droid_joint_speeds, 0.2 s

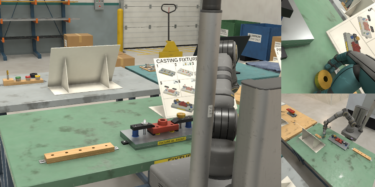R joints 36 36 -10 95 58 48 -105, 470 -250 14, 0 0 -100, 93 38 0, 51, tips 12 8 104, 20 71 105, 6 71 105. Torso joints 524. Base. Camera -764 694 578, 86 -43 -28, -44 -90 2

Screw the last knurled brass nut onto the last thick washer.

[0.00, 0.00, 0.00, 0.01, 0.00, 0.00, -0.01, 0.50, 0.000, 0.010, 0.000, 0.000, -0.010, 0.000, 0.000, -0.010, 0.000, 0.000, 0.000, 0.000, 0.00]
